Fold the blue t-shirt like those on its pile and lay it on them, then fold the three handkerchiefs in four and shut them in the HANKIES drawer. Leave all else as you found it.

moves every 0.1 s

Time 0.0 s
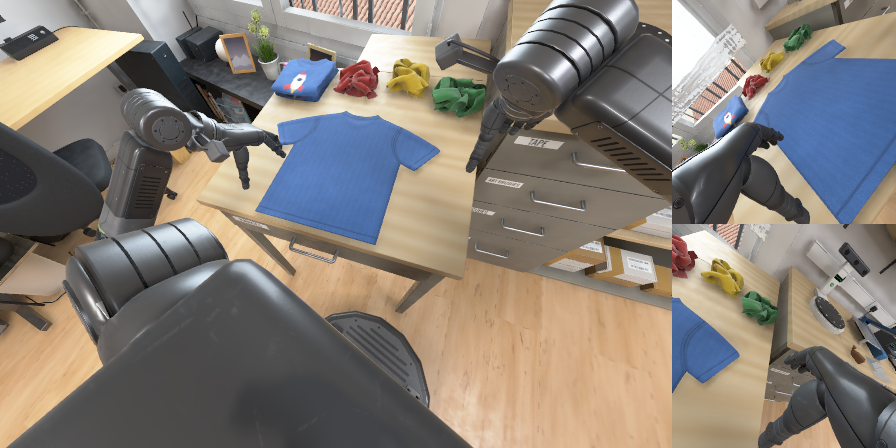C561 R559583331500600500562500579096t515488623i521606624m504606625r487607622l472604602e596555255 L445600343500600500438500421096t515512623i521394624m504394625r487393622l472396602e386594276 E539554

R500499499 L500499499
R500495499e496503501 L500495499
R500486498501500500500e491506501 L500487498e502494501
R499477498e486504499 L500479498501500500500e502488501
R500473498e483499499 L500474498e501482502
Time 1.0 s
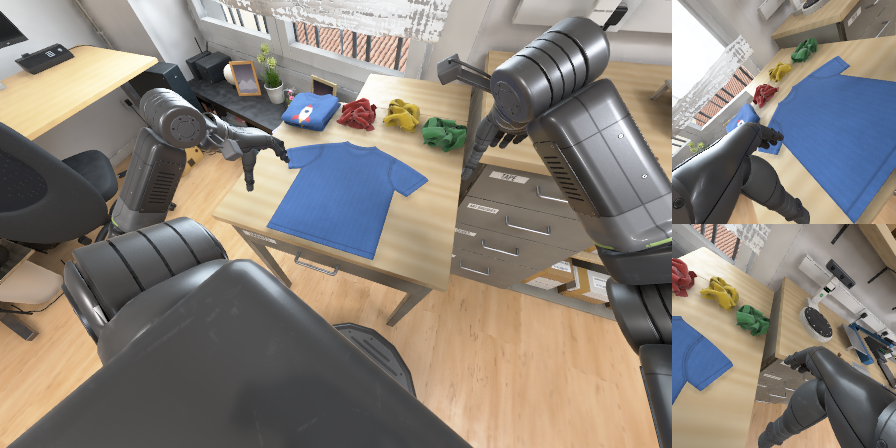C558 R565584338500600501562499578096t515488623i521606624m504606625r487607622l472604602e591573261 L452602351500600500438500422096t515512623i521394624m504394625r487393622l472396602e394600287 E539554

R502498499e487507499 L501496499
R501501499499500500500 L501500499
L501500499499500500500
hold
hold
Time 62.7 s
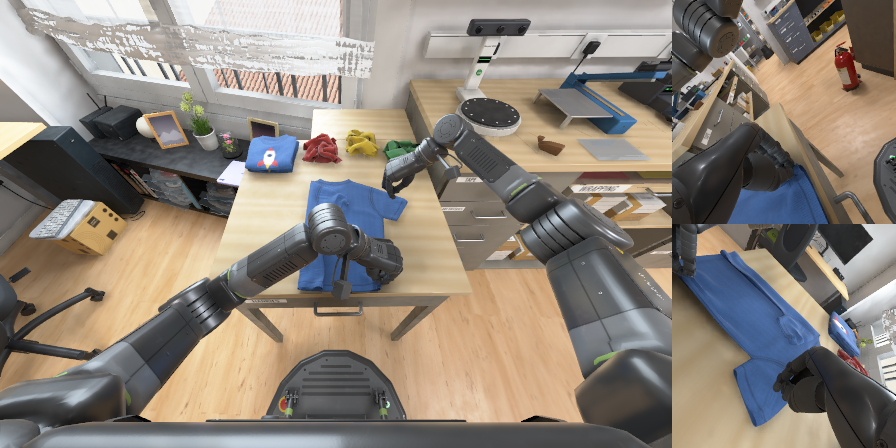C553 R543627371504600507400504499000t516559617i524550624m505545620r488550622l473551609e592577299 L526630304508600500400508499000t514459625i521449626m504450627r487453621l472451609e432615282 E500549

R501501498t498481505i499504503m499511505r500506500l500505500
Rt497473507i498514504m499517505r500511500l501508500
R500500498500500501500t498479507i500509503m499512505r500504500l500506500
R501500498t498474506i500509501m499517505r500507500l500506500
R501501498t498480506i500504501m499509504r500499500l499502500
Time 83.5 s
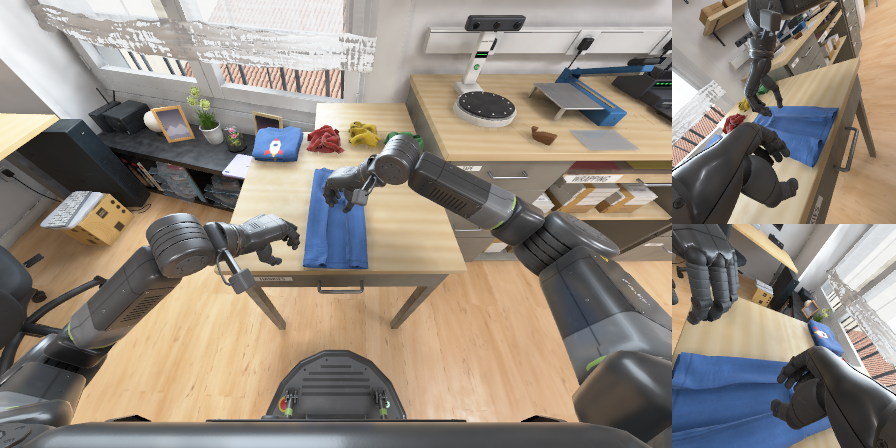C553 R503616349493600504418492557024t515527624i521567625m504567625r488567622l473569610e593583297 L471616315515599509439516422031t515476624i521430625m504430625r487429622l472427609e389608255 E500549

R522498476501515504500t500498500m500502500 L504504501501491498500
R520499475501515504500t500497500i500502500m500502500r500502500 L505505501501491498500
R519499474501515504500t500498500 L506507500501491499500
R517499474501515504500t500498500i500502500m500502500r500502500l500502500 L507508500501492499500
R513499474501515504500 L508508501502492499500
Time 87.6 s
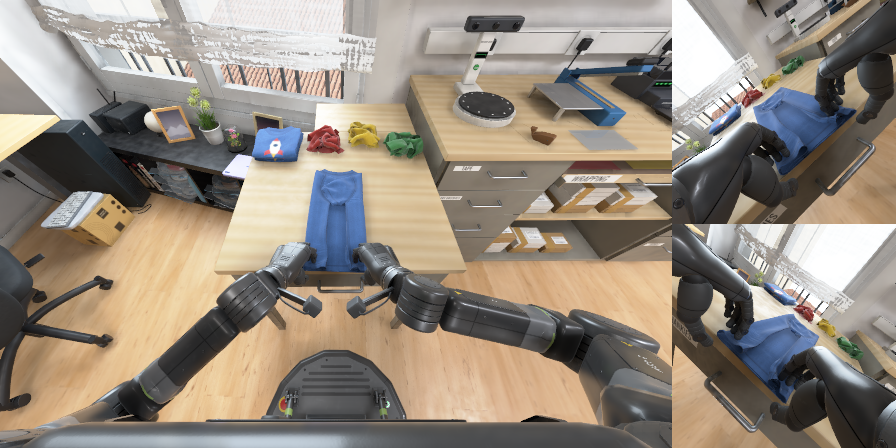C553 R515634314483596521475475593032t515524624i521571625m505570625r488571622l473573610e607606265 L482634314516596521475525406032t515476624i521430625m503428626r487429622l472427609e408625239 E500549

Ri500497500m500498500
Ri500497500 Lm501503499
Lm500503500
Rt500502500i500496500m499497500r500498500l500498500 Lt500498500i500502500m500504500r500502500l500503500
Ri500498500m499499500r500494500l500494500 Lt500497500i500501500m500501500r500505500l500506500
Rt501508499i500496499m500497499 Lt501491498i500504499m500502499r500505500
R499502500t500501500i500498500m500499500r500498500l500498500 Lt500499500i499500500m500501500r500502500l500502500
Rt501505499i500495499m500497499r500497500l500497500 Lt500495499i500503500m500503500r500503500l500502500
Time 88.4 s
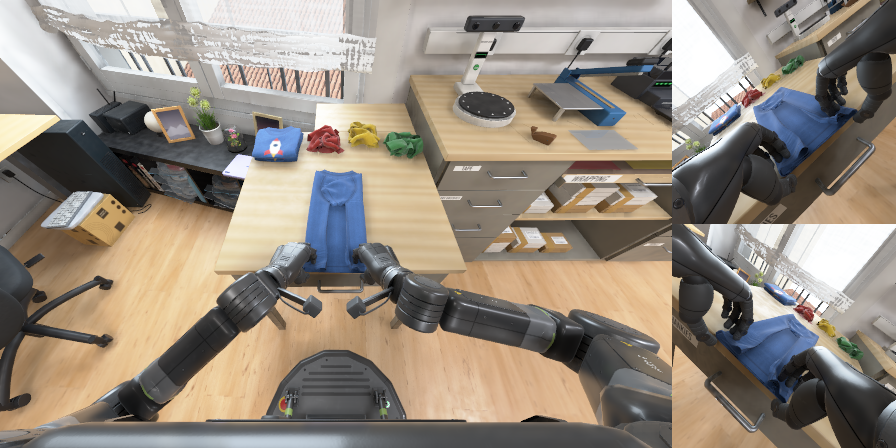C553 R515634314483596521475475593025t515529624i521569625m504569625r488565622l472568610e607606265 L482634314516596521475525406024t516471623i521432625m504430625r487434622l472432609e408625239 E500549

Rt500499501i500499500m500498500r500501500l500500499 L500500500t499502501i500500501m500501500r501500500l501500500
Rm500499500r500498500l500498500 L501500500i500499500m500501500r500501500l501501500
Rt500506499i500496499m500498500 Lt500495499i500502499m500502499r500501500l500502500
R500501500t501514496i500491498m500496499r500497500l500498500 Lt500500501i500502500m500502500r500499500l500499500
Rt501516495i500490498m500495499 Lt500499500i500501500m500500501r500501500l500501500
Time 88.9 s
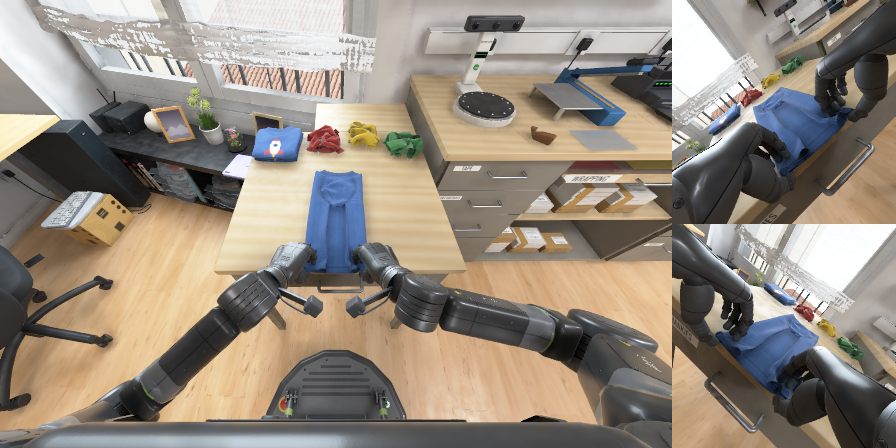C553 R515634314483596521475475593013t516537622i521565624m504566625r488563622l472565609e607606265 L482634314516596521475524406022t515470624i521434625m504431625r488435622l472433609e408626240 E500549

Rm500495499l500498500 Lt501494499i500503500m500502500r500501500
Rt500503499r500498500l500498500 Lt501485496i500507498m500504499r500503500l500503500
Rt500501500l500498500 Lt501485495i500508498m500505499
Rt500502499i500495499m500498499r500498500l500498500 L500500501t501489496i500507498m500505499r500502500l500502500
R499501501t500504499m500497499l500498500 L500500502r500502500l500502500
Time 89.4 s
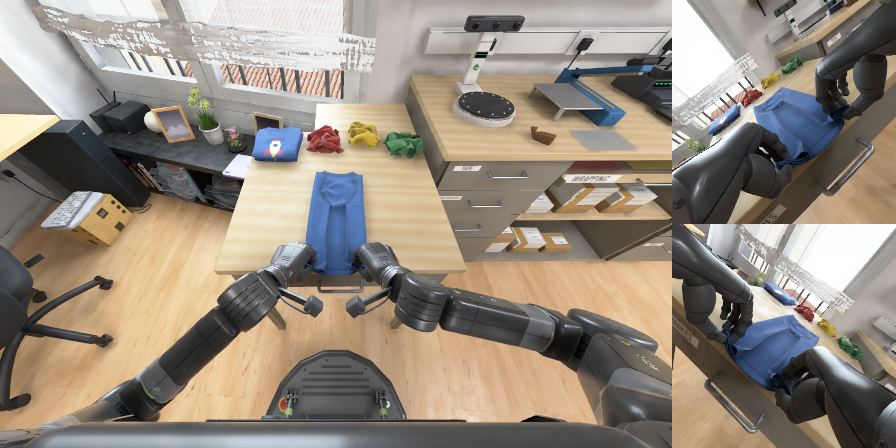C553 R515634314483596521475475593003t516543620i521561624m504562624r488560622l472562609e607606265 L482634314516596521475524406004t516457620i521440624m504435624r488438622l472436609e408626240 E500549

R499501502i499495499r500498500 L500500503
R499501503m500498500 L501499503i500504499m500503499
R499500503t500504499i500495499m500498500l500499500 L501499504t500496499r500501500l500501500
R499500504r500499500 L501499504m500502500
R499500504t501505499m500498500l500498500 L500499504
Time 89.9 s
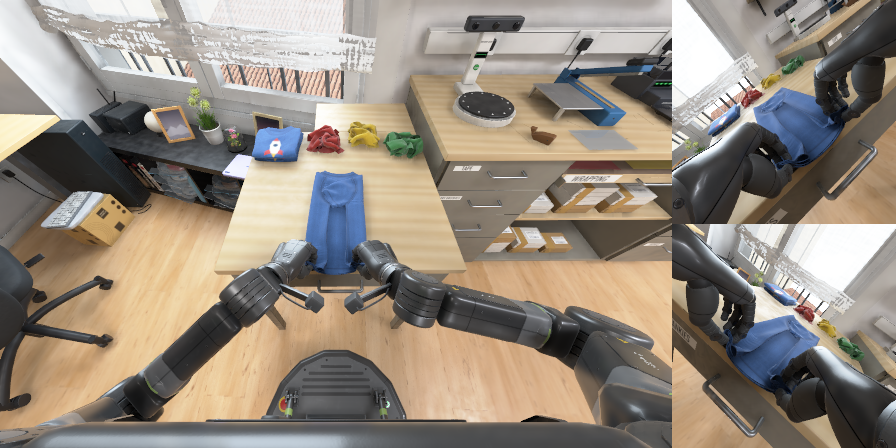C553 R514634315483596521475475594001t516543621i521558624m504560624r488558622l472561609e606606266 L483634315516596521475524406002t516457621i521440624m504438624r488440622l472438609e409626241 E500549

R499499503i500496499m500498500r500498500 L500498503t500495498i499505499r500501500l500501500
Rt501506498i499495499m500498500 L501498502m500502500
Rm500497500l500499500 Lr500501500l500501500
R500499501t500506498r500499500l500499500 L500499501t501494498r500501500l500501500
Ri500494498r500499500l500498500 Li500505499r500501500
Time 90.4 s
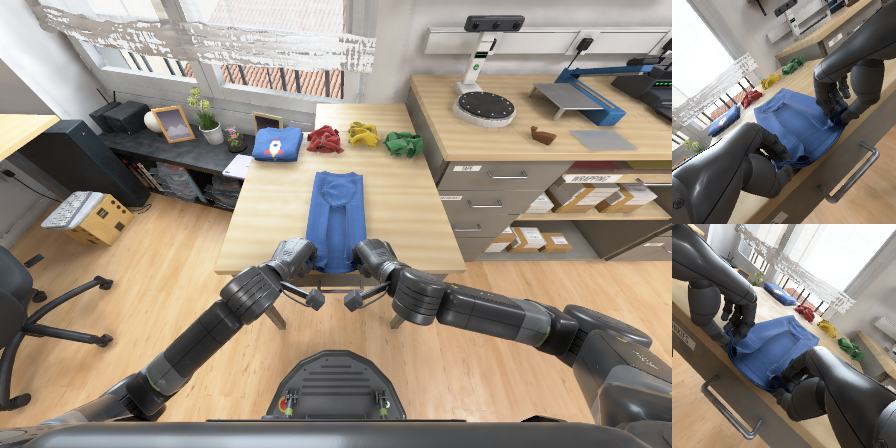C553 R514634316483596521475476594000t516544621i520558624m504558624r488557622l472559609e606606267 L483633316516596521475524406002t516457621i520441624m504439624r488441622l472439609e410626242 E500549

Rt501507497m500498499r500498500 Li500506499m500501500r500501500l500501500
Rm500498499 Lt501493498r500501500
Li500506498m500502500r500501500l500501500
Li500506498r500502500l500501500
Lt501492497i500507498m500502499l500502500
Rt501507498 L500499500m500502499
R500496500 L500496499
R500493499i500493498e500496505 L500493499t501491497
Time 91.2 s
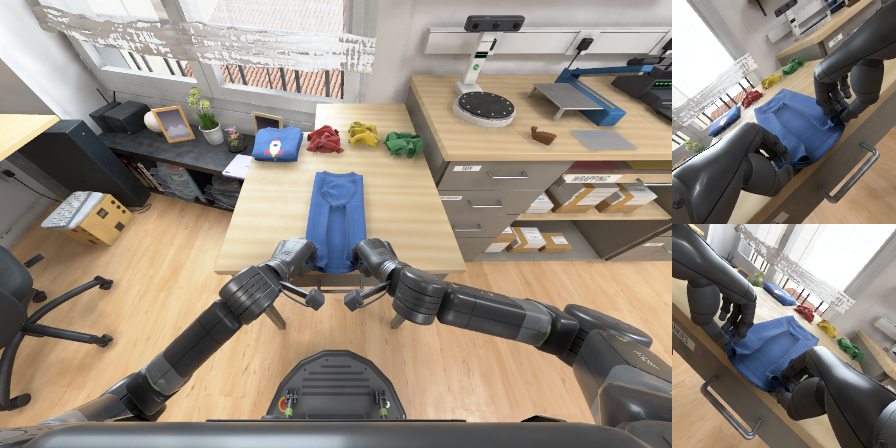C553 R514633316483596521475476594000t516544621i521558624m504557624r488555622l472557609e606606267 L483632316516596521475524406001t516457622i521441625m504441624r488443622l472442609e410626242 E500549

R499491499t501507497m500498499l500499500 L500491499m500502500r500501500
R499491499r500499500 L500491499
R500491499t501508497 L500491499i499508497l500501500
R500491499i499493498 L499491499t501491496i499509497m500503499r500501500
R500494499
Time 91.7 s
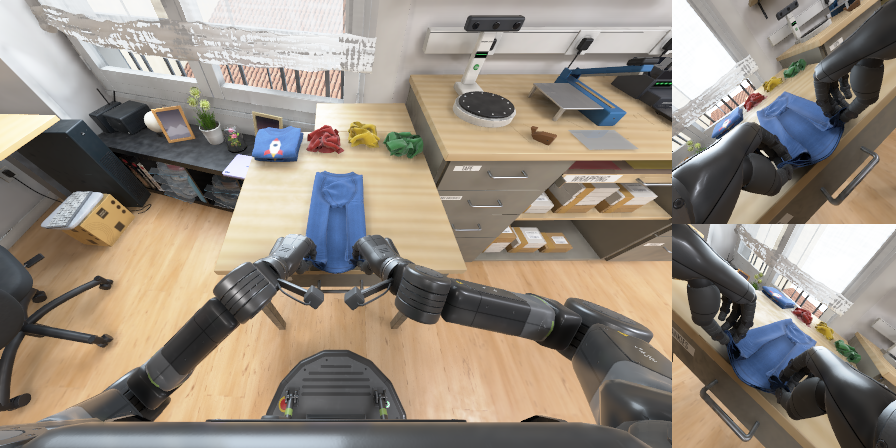C553 R514628315483596521475476594000t516545621i521558625m504556624r488554622l472556609e606604269 L483628315516596521475524406000t516456622i520441625m504441624r488445622l472443609e411626245 E500549

Rm501498500
Ri499492498l500499500 L500499500
hold
Rm500498499r500499500
Rt501509496i500492497m500497499l501499500
R500497501 L500498500
R501493501 L499493500
R501488501499500500500i499492497 L499488501499500500500
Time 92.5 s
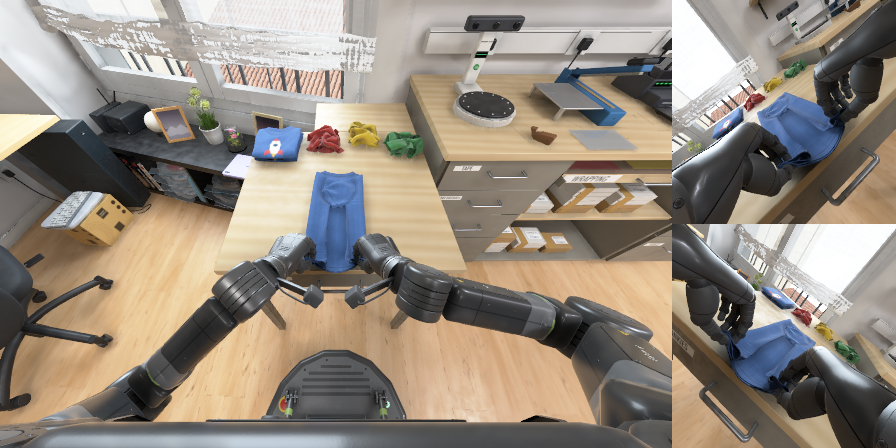C553 R514627315483596521475476594000t516544622i522557625m504555624r488553622l473555609e606604270 L482627315516597521475524406000t516457622i520441625m504442624r488445622l472443609e411626246 E500549

R500486501 L499486502
R500484502498501499500 L500485503498499500500
R500484503 L500484503
R500483505498500500500 L500482504498500500500
R500481506498500500500 L500481506498500500500
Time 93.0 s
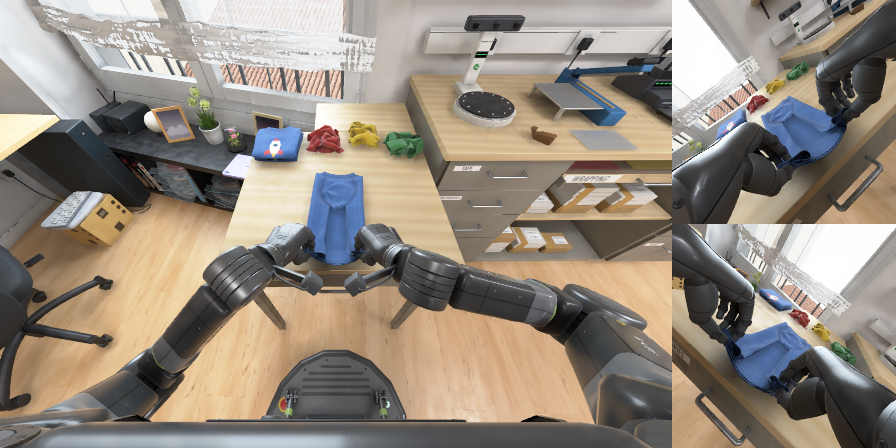C553 R515619316484597518475479595000t516544622i521557625m504555624r488553622l473555609e604601275 L482619316516597518476521405000t516457622i520441625m504442624r488445622l472443609e414625253 E500549

R500480508498500500500 L500480508498500501500
R499478510498500500500e496488517 L500479510498500501500
R500477513498501500500e495486518 L500477513498499500500
R500477516498501500500 L500477516498499500500
R500477519497501500500 L500476519497499500500
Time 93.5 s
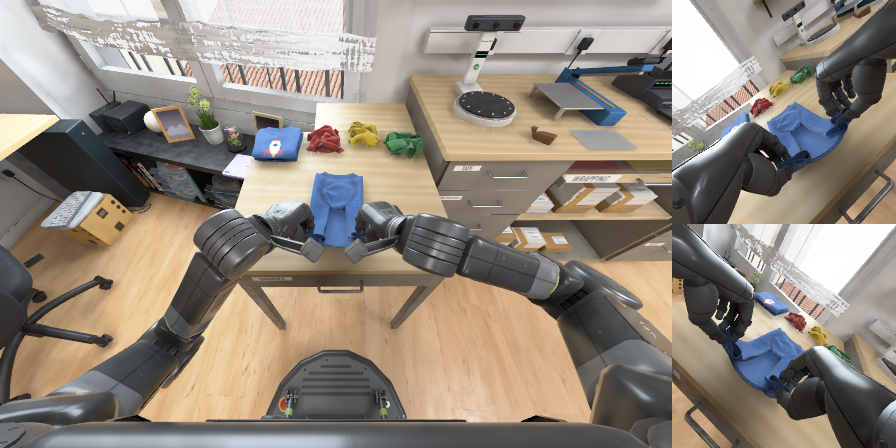C553 R515608322484598514476482595000t516544622i521557625m504555624r488553622l473555609e601595283 L482608322516598514476518404000t516457622i520441625m504442624r488445622l472443609e421622268 E500549

R500476522497500499500 L500476522497500500500
R501477526497500499500 L500477526497500500500
R501478529498501500500 L500478529497499500500
R501479533497501500500 L500479533497499500500
R500482536497501500500 L501482536497499500500e505477527
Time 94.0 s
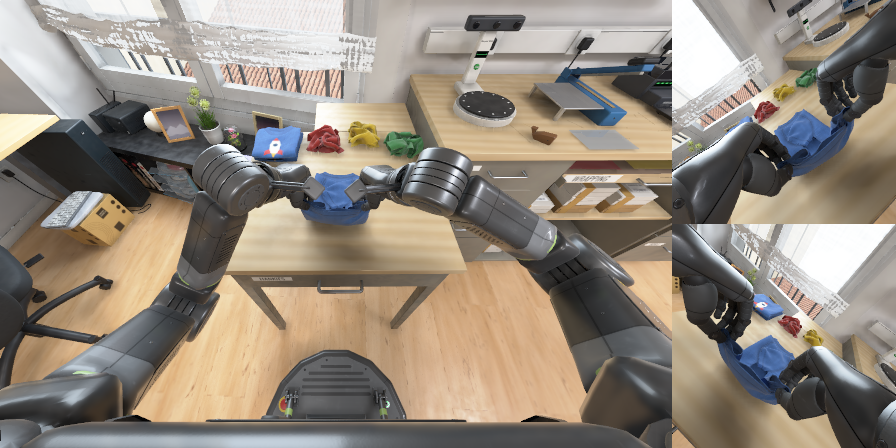C553 R515597336485599509477488597000t516544622i521557625m504555624r488553622l473555609e597588292 L483596336515598508477512403000t516457622i520441625m504442624r488445622l472443609e427612284 E500549

R500485539497501500500 L501485539497499500500e496472527
R501489541497501500500 L500489541497499500500e495472524
R501492543497501500500 L499493543497499500500
R501497543497501500500 L500498543498499500500
R501502542498501500500 L501502542498499500500e501479516
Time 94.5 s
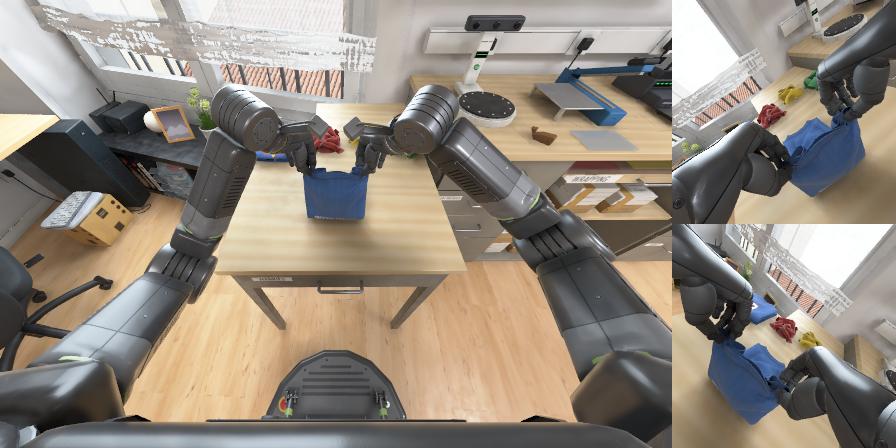C553 R515592358485599502478495597000t516544622i521557625m504555624r488553622l473555609e590582299 L483592358515599502479505402000t516457622i520441625m504442624r488445622l472443609e428600296 E500549

R501506540498501500500 L501506540498499500500e499478515
R501509538497501500500 L500509539497499500500e501480513
R501513536497501500500 L501513536497499499500e501481511
R501516532498501500500 L500516532498499500500e503485509
R500518528498501500500 L499518528499499500500e508490507
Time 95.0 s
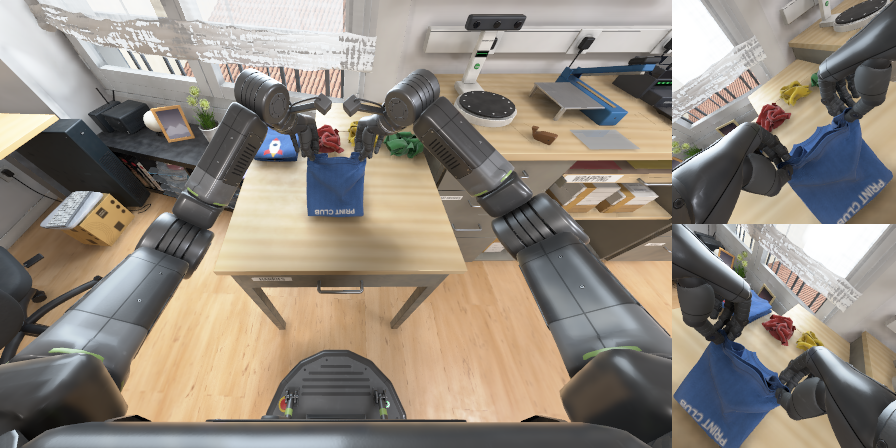C553 R516598378485599496480501598000t516544622i521557625m504555624r488553622l473555609e581578304 L483598378515599496480499402000t516457622i520441625m504442624r488445622l472443609e429588302 E500549

R500519524498501500500 L501519524498499500500
R501519521499501500500 L501520521498499500500
R501520518499501500500 L501520518499499500500
R500519514498501500500 L500520514499499500500
R500518511 L500519511499499500500
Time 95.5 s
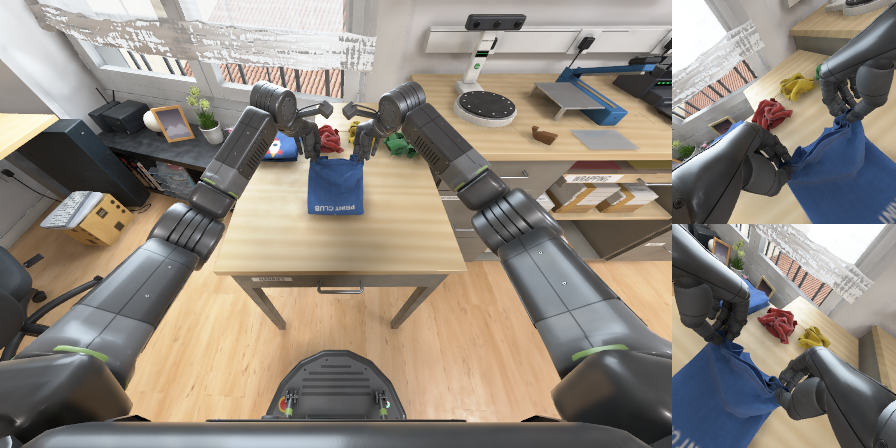C553 R516609389485598491481506598000t516544622i521557625m504555624r488553622l473555609e572578306 L484608389515599492481495402000t516457622i520441625m504442624r488445622l472443609e435585305 E500549

R500517508499501500500 L499517508498499500500
R500517506499501500500 L500516506
R500515505499501500500 L500514505499500500500
R500514503 L500515503499499500500
R500512502499500500500 L500512502499499500500
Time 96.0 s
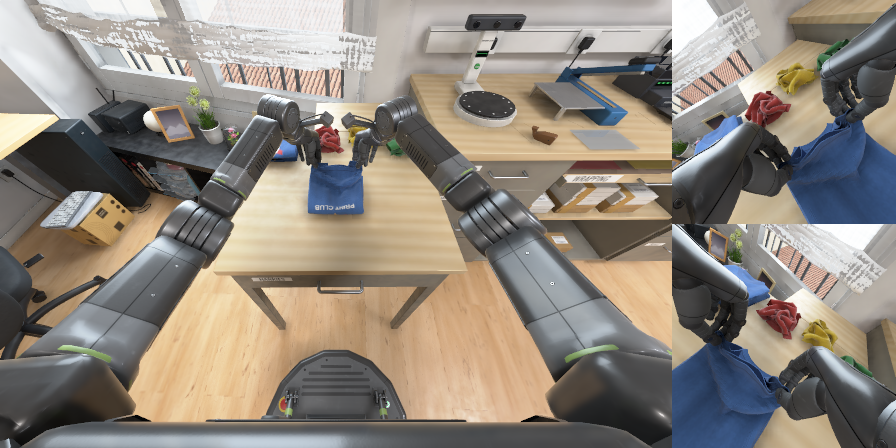C553 R516618393484598489482508598000t516544622i521557625m504555624r488553622l473555609e568579306 L484617393515598489482491402000t516457622i520441625m504442624r488445622l472443609e439585305 E500549

R501512501 L500512501
R500511500499501500500 L500511500499500500500
R500510499 L500510499
hold
L499500499
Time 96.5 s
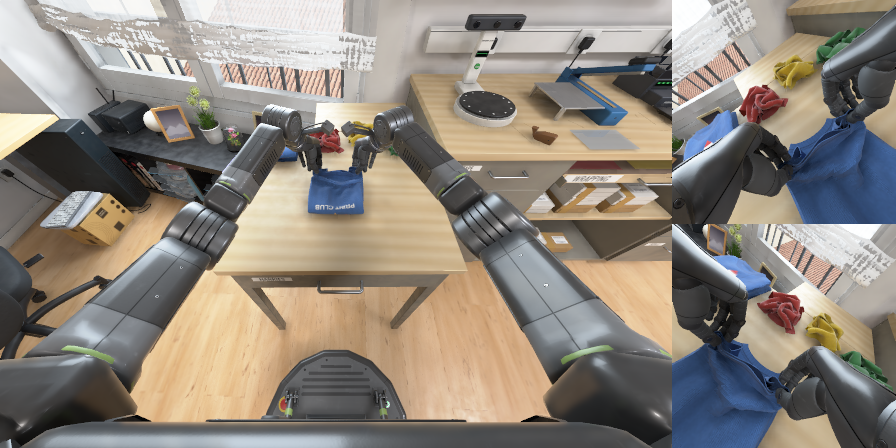C554 R516623393485598487483510598000t516544622i521557625m504555624r488553622l473555609e566581306 L484623393515598487483490402000t516457622i520441625m504442624r488445622l472443609e440586305 E500549

R499498499500500500500
hold
L500499499
hold
hold
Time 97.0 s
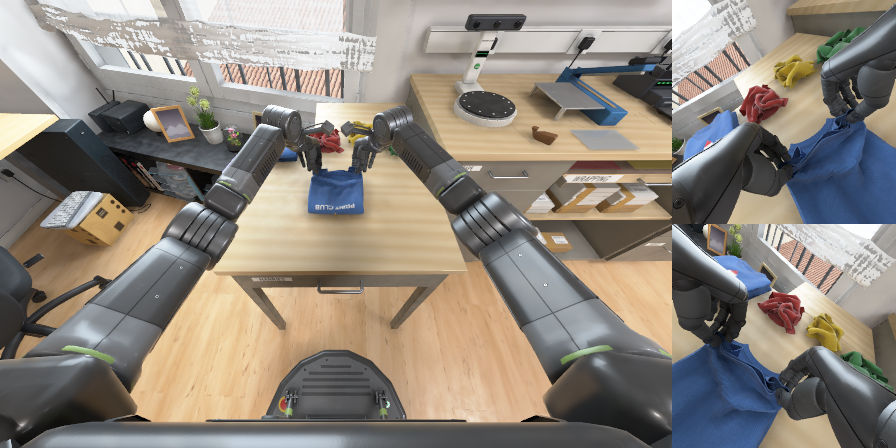C553 R516623394485598487483510598000t516544622i521557625m504555624r488553622l473555609e565581306 L484623393515598487483490402000t516457622i520441625m504442624r488445622l472443609e440586305 E500549

R501497498 L500498498
L501497498
R500498498 L500498498
hold
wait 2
R500500500499500500500 L500500500499500500500
